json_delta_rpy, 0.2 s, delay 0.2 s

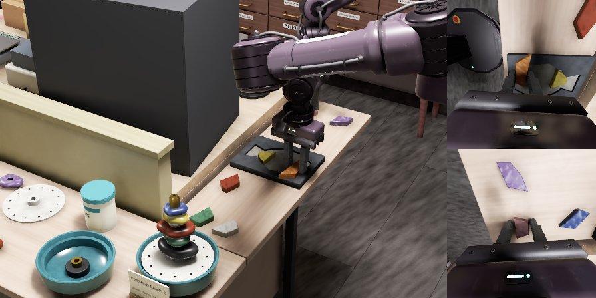R 483 -253 20, 0 0 -100, 3 100 0, 39. L 398 18 35, 0 0 -100, 100 -8 0, 27. Base. Camera -179 1319 1007, 43 -72 -55, -86 -50 -1

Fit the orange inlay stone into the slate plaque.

{"left": {"position": {"x": 0.1, "y": 0.2, "z": 3.3}, "grip": 0.20}}
